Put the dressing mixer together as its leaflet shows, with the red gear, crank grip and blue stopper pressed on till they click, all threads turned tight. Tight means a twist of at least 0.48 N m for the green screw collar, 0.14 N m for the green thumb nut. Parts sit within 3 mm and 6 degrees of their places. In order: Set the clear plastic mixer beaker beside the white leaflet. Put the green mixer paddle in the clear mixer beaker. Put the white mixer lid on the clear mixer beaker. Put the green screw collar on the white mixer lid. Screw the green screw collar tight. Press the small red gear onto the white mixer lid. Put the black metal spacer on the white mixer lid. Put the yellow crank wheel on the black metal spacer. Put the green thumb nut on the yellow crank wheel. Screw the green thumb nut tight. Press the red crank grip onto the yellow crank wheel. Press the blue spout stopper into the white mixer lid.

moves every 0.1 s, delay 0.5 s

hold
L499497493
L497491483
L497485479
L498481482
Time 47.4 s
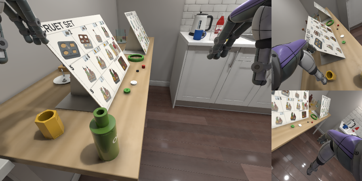C534 R546523308500600500489500599096t515488623i521606624m504606625r487607622e608485237 L446515309500600500511500401096t515512623i521394624m504394625r487393622e391503253 E494534

L499485489
L500493496
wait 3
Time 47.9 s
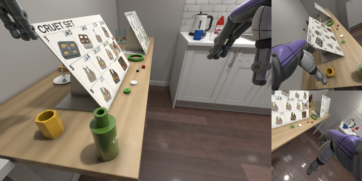C534 R546523308500600500489500599096t515488623i521606624m504606625r487607622e608485237 L446511303501600500511500401096t515512623i521394624m504394625r487393622e390502251 E494534

R500498500 L500498500
R500494500e499494498 L500494499e501499504
R500489499e499487496 L500489499e502496507
R500484499e498481496 L500484500e503492508
R500480500e498478496 L500480500e504488507
R500476500e497477496 L500475500e505485507
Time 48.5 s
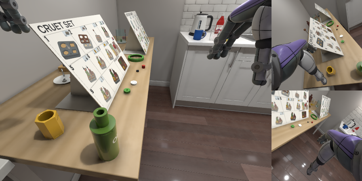C534 R546523308500600500489500599096t515488623i521606624m504606625r487607622e608485237 L445508301500600500511500401096t515512623i521394624m504394625r487393622e390500250 E494534

R500475499501500500500e497477496 L500474499501500500500e505483506
R500475500e498476496 L500475499e504482504
R500476500e498476497 L500477500e503481503
R500479500e498477497 L500479500e503482502
R500478500e498477497 L500478500e503481501
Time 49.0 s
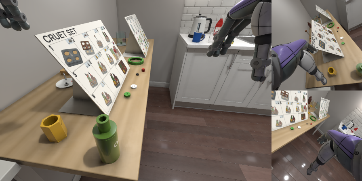C534 R546522309500600500489500599096t515488623i521606624m504606625r487607622e607485237 L445506302500600500511500401096t515512623i521394624m504394625r487393622e392504255 E494534

R500477500e498477497 L500478500e503480500
R500478499e498477496 L500478499e502480499
R500481499e499478496 L500480499e502482499
R500481500e499478497 L500481499e501481498
R500478500e499476496 L500479500e502480498
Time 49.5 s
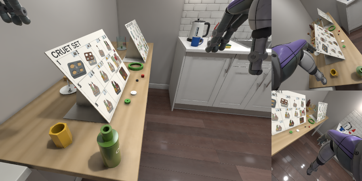C534 R546520311500600501489499599096t515488623i521606624m504606625r487607622e606483238 L445504304501600501511501401096t515512623i521394624m504394625r487393622e393506259 E494534

R500479500e499476496 L500479500501500500500e502480498
R500479499501500500500e499476496 L500479499e502481498
R500479499e499475495 L500479499e502480497
R500477499e498473495 L500477499e503478497
R500477500e497472495 L500477500e503478496
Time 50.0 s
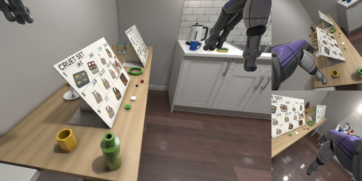C534 R545520314500600501489499599096t515488623i521606624m504606625r487607622e604483239 L445504307500600501511501401096t515512623i521394624m504394625r487393622e394507262 E494534

R500479500e497473495 L501479500e503480496
R500481500e497474495 L500481500e503482496
R500481500e496473495 L500481500e504482495
R500484501e496474496 L500484501e504484494
R500487502499500500500e496475497 L500488502499500500500e504486493
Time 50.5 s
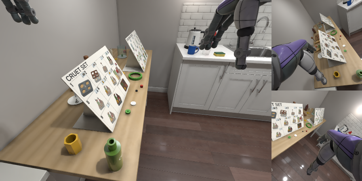C534 R545521319500600502489498599096t515488623i521606624m504606625r487607622e603482242 L444505311500600502511502401096t515512623i521394624m504394625r487393622e395509266 E494534

R500494503e496481500 L500494503e504492495
R500500503499500500500e498491502 L500500504499500500500e503499500
R500503502 L500503503
hold
hold
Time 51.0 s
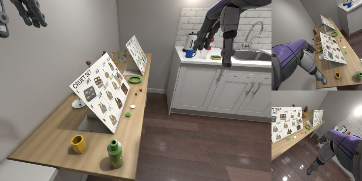C534 R544524327500600502489498599096t515488623i521606624m504606625r487607622e600480247 L443508319500600501511501401096t515512623i521394624m504394625r487393622e396512271 E494534

hold
E500499
E504486
E511460
E518431
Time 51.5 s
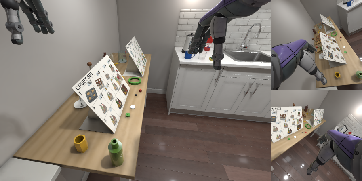C534 R544527331500600500489500599096t515488623i521606624m504606625r487607622e598479251 L443512324500600500511500401096t515512623i521394624m504394625r487393622e397514273 E494534

E522417
E520426
E513452
hold
hold
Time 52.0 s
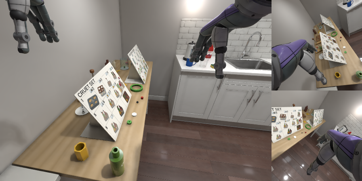C529 R546529329500600500492500600096t515488623i521606624m504606625r487607622e599481248 L445513324500600500508500400096t515512623i521394624m504394625r487393622e398516275 E495529

hold
hold
hold
hold
E504505
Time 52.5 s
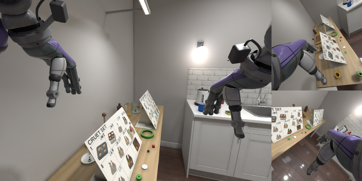C512 R554536324500600500500500600096t515488623i521606624m504606625r487607622e600488239 L453520328500600500500500400096t515512623i521394624m504394625r487393622e402523283 E500512

E522524
E551555
E578584
E593600
E587593
E563567
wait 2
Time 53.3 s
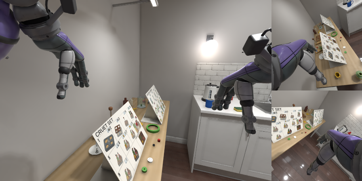C516 R562534320500600500507500600096t515488623i521606624m504606625r487607622e601486231 L461518331500600500493500400096t515512623i521394624m504394625r487393622e407521290 E504517

hold
hold
hold
hold
hold
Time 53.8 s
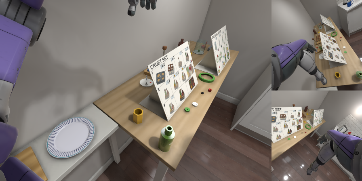C541 R593524291500600500545500589096t515488623i521606624m504606625r487607622e595476194 L504509340500600500455500411096t515512623i521394624m504394625r487393622e438511323 E527541

B501499500
B503496500
B505491501
B507487501
B510483502
L501500500 B512479502
B514476502
B516473502
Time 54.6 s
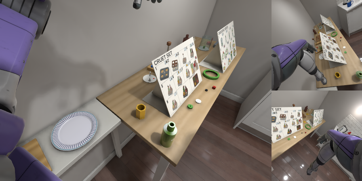C542 R594524289500600500547500588096t515488623i521606624m504606625r487607622e595476193 L506508340501600500453500412096t515512623i521394624m504394625r487393622e440511324 E528542

B518470503
B520467503
B521465503
B522464503
B522463503
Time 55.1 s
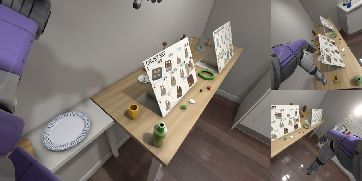C542 R594524289500600500547500588096t515488623i521606624m504606625r487607622e594476193 L506509340501600500453500412096t515512623i521394624m504394625r487393622e440511324 E528542

B523461503
B523461503
B523461504
B523462504
B523463503
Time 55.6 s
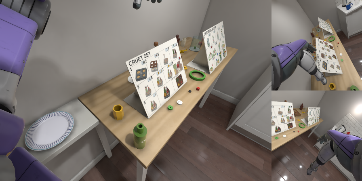C542 R593524289500600500547500588096t515488623i521606624m504606625r487607622e594476193 L506509340500600500453500412096t515512623i521394624m504394625r487393622e439511324 E528542

B522464503
B521465503
B519468503
B518470502
B516473502
